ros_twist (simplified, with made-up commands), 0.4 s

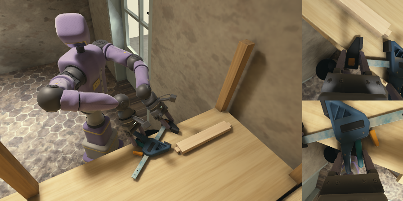R 394 -254 1169, 41 -13 -90, -30 -95 0, 49. L 496 -140 1174, 71 -15 -69, -20 -98 1, 33. Camera 555 -675 1809, -19 70 -69, 96 28 3

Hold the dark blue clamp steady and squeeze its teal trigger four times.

right_twist: {linear: {x: 0.003, y: 0.013, z: 0.000}, angular: {x: -0.01, y: -0.01, z: -0.09}}
right_gripper: {position: 0.036}
left_twist: {linear: {x: 0.000, y: 0.000, z: 0.000}, angular: {x: 0.00, y: 0.00, z: 0.00}}
left_gripper: {position: 0.000}
